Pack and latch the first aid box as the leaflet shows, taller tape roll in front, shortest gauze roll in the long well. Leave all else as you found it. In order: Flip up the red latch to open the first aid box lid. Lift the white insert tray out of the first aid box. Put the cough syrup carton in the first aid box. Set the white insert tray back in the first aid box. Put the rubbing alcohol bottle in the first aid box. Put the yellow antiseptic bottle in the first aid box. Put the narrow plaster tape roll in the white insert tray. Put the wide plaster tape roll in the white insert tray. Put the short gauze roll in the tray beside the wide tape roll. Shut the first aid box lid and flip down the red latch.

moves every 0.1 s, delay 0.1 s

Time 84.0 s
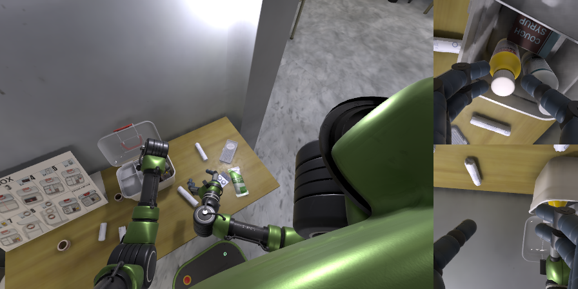C557 R484692335461558572418514444063t500459646i512540647m488540647e574650263 L438702352504600499425504566035t500526645i512474646m488474647e448647254

L500493499
L499487498500499499500
L494478495500493498500
L487473488499486495500
L472475476499474493500
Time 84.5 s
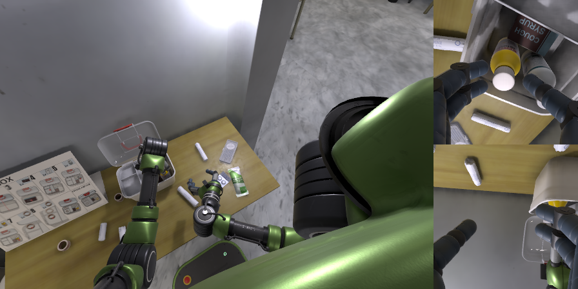C557 R484692335461558572418514444063t500459646i512540647m488540647e574650263 L437698351506600500423505563037t500527646i512474647m488474647e447647254

L458482464497464491500
L445493454496458493500
L439500449496458494500
L437507447495459497500
L437509447495461498500
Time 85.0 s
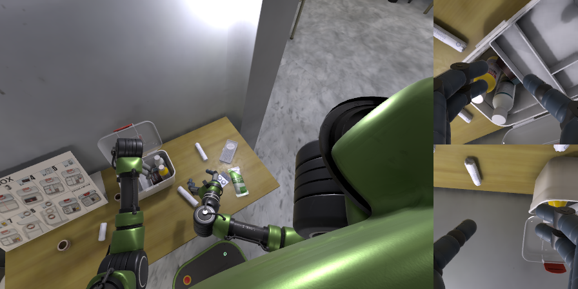C557 R484692335461558572419514444063t500459646i512540647m488540647e574650263 L417693335517599502402516515037t500527646i512474647m488474647e440650247

L437511447495462499500
L437511446496463499500
L437512446497463500500
L438511446497463500500
L438511446497464501500
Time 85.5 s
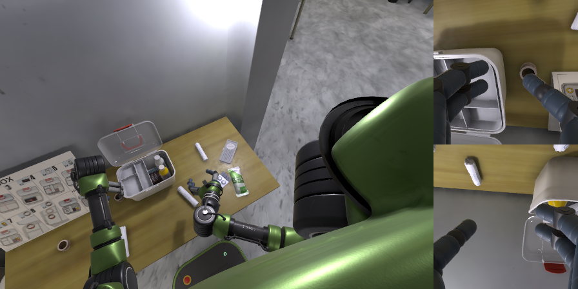C557 R484692335461558572419514444063t500459646i512540647m488540647e574650263 L390697313517598507410518460037t500527646i512474647m488474647e434651239

L439511445497464501500
L439512445498464502500
L440511446498464502500
L441510446498465502500
L444509448499467502500
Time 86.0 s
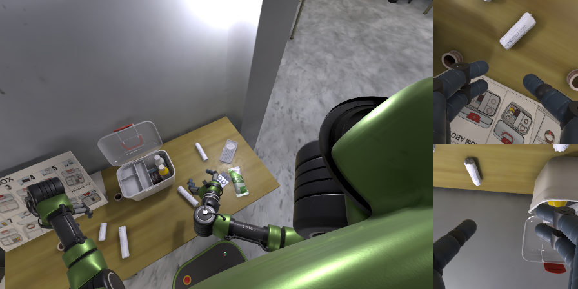C557 R484692335461558572419514444063t500459646i512540647m488540647e574650263 L364702290511599512444516419037t500527646i512474647m488474647e426651236

L453507455499473503500
L465506466499480503500
L480502480499488502500
hold
hold
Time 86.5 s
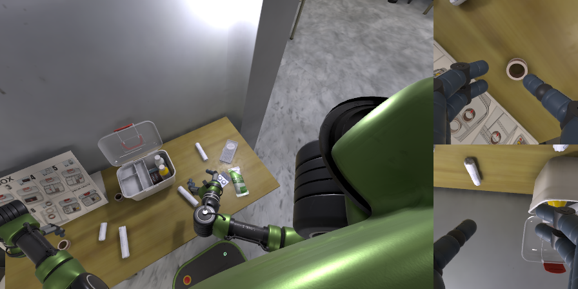C557 R484692335461558572419514444063t500459646i512540647m488540647e575650263 L347705275504599513473514405037t500527646i512474647m488474647e420649235

hold
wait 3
L501499500
hold
hold
L496509504t500491500i500509500m500509500
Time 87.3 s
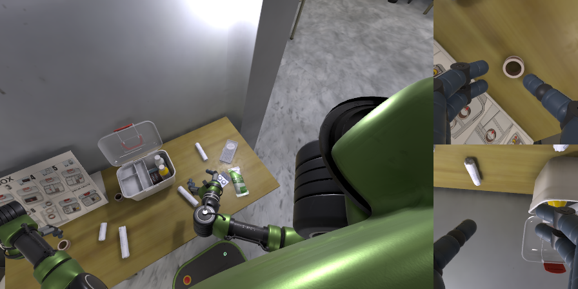C557 R484692335461558572419514444063t500459646i512540647m488540647e574650263 L347705275504599513474514404037t500527646i512474647m488474647e420649235

L491520508500501500500t500497499i500503499m500502499
L486532512t500488497i500509498m500509498
L486538513501501501500t500495500i500506500m500505500
L489539510501501501500i500504501m500504501
L494536507t500498501i500503501m500503501
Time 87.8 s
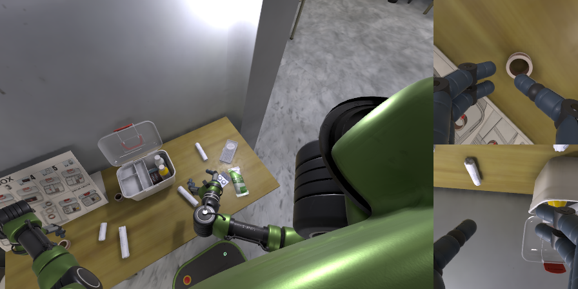C557 R484692335461558572419514444063t500459646i512540647m488540647e574650263 L342718279504599513473514405018t500518645i512483647m488482646e414646239

L498531503i500502500m500502500
L500525501t500488495i500510496m500510496
L501519499t500499500i500502500m500502500
L500513499t500494498i500505498m500505498
L500507499t500505503i500497502m500497502
